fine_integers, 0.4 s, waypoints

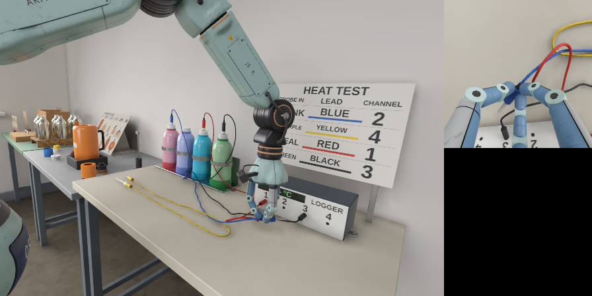R 536 -181 67, -2 -3 -100, 50 87 -4, 8, tips 0 -14 147, 9 6 147, -8 9 148. Base. Camera 97 -516 345, 63 75 -20, 77 -64 6
53599,-18117,6709,-8093,-30214,516,829,0,-1403,14666,866,608,14713,-760,907,14759,0,0,0

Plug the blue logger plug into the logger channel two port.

56350,-16674,6256,-746,-31260,223,0,0,-326,14129,850,12,14585,-669,246,14585,-5,0,0
